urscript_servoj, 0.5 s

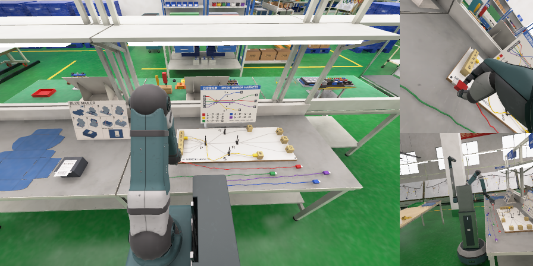R joints 91 37 136 -30 0, 66 -428 931, 0 0 -100, -2 -100 0, 7, tips 15 31 124, 16 61 125, 7 45 63. Torso joints 756. Base. Head -92 46. Camera -62 92 1709, -2 -70 -72, -100 3 0
servoj([1.5920, 0.6506, 2.3684, -0.5185, -0.0056])
rq_move(237)
set_thumb([0.015, 0.031, 0.124])
set_index([0.016, 0.061, 0.125])
set_middle([0.007, 0.045, 0.063])
set_torso([0.756])
set_base([0.000, 0.000, 0.0000])
set_head([-1.5998, 0.7982])

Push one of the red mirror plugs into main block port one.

servoj([1.5910, 0.6507, 2.3681, -0.5184, -0.0046])
rq_move(255)
set_thumb([0.021, 0.067, 0.107])
set_index([0.023, 0.026, 0.106])
set_middle([0.006, 0.045, 0.063])
set_base([-0.039, 0.000, -0.0024])
set_head([-1.5978, 0.7983])
